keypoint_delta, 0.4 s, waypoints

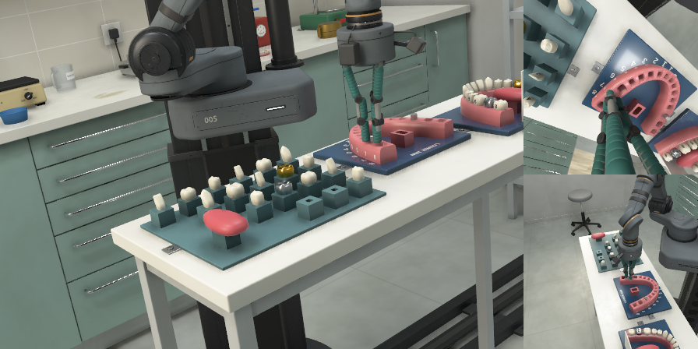R 156 366 1210, -1 100 0, -40 -1 92, 11. Base. Camera 390, -5 32 94, 99 14 0

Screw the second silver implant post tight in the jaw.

R499499499489500502511500498 B500500500
